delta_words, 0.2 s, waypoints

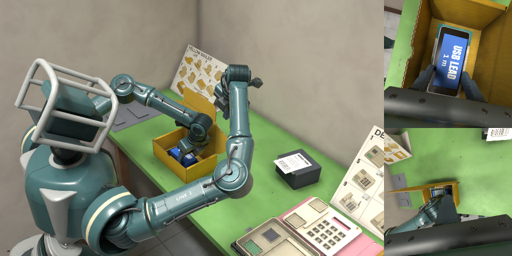R 111 702 1079, -7 90 42, 63 37 -69, 0. L -19 949 1173, -24 92 32, 80 0 60, 60. Base. Camera 1816, 0 57 82, 100 0 0

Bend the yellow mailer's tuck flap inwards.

R left 1 open 1 L left 2 up 48 away 1 close 40 B500500500
